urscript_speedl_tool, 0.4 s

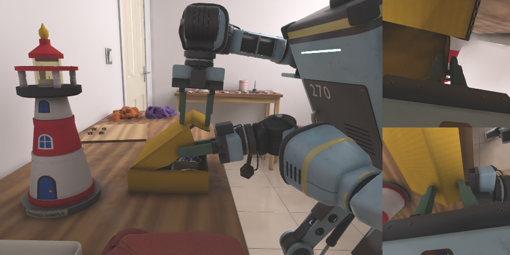R 10 126 571, -6 100 0, 100 6 -3, 48. L -14 185 527, -98 19 3, -4 -2 -100, 16. Base. Camera 287, 0 25 97, 100 -1 0

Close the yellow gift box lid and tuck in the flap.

speedl(in_tool([0.000, 0.001, -0.001, 0.00, 0.00, 0.00]), a=5) # right
rq_move(143) # right
speedl(in_tool([0.001, -0.001, -0.022, 0.00, 0.00, 0.00]), a=5) # left
rq_move(213) # left
set_base([0.000, 0.000, 0.000])
